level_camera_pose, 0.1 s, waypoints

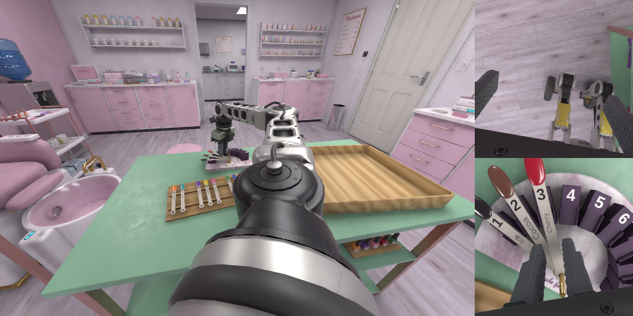R -70 366 662, -9 99 6, 57 0 82, 19. L -451 76 -243, 0 100 0, 25 0 97, 110. Base. Head -76 31. Camera 429, 0 52 86, 100 0 0
R482592415491599506557500582019 L387519189500600500525500597110 B500500500 E500500

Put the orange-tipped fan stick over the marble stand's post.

R482584414491599506557500582018 E501500
